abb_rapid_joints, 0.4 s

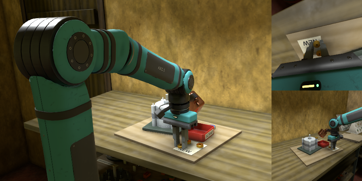R joints -1 -7 121 0 66 13, 558 8 27, 0 0 -100, 21 98 0, 22. Camera -375 -445 509, 80 54 -26, 54 -84 -7
MoveAbsJ [-0.8,-6.6,120.8,0.2,65.8,12.7], vmax, fine, tool0;
g_MoveTo 21.9;

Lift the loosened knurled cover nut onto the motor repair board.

MoveAbsJ [-0.8,-6.5,120.9,0.2,65.6,12.7], vmax, fine, tool0;
g_MoveTo 36.9;
